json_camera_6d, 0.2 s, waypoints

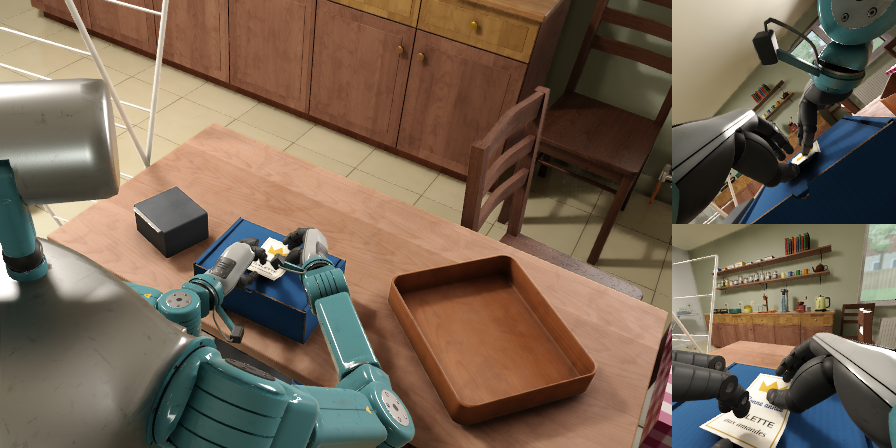R -101 53 1335, -64 12 76, 46 -72 51, 23, tips 16 29 124, 21 67 126, 5 66 125. L -150 82 1275, 27 13 95, -34 94 -4, 15, tips 15 -32 124, 21 -62 126, 4 -62 125. Base. Camera 1778, 9 -76 -65
{"right": {"position": [-0.101, 0.053, 1.335], "rotation": [-0.611, -0.679, -0.407, 0.463, -0.724, 0.512], "gripper": 0.023, "thumb": [0.016, 0.029, 0.124], "index": [0.021, 0.067, 0.126], "middle": [0.005, 0.066, 0.125]}, "left": {"position": [-0.150, 0.082, 1.275], "rotation": [0.902, 0.313, -0.297, -0.338, 0.940, -0.038], "gripper": 0.015, "thumb": [0.015, -0.032, 0.124], "index": [0.021, -0.062, 0.126], "middle": [0.004, -0.062, 0.125]}, "base": [0.000, 0.000, 0.000]}

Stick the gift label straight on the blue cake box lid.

{"right": {"position": [-0.102, 0.053, 1.332], "rotation": [-0.619, -0.679, -0.396, 0.461, -0.722, 0.517], "gripper": 0.035, "thumb": [0.004, 0.019, 0.124], "index": [0.021, 0.069, 0.126], "middle": [0.005, 0.068, 0.125]}, "left": {"position": [-0.162, 0.085, 1.255], "rotation": [0.902, 0.313, -0.296, -0.339, 0.940, -0.039], "gripper": 0.015, "thumb": [0.015, -0.032, 0.124], "index": [0.021, -0.062, 0.126], "middle": [0.004, -0.062, 0.126]}, "base": [0.000, 0.000, 0.000]}
